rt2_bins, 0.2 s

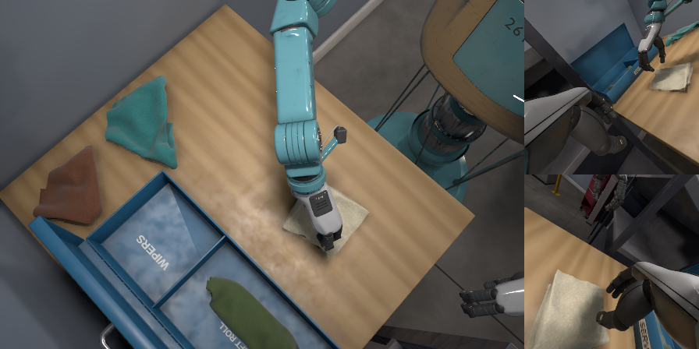R 525 -71 927, 0 0 -100, 38 92 0, 38, tips 15 20 124, 21 73 125, 4 73 125. L 438 212 988, 11 -19 -98, -91 37 -17, 36, tips 15 -21 124, 21 -73 125, 4 -73 125. Base. Camera 724 -43 1773, -22 -20 -96, -70 72 1

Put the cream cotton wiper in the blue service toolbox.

0 124 111 129 128 127 150 144 128 127 128 128 129 128 128 129 128 128 128 128 128 128 128 158 128 128 128 128 128 128 128 128 128 128 128 128
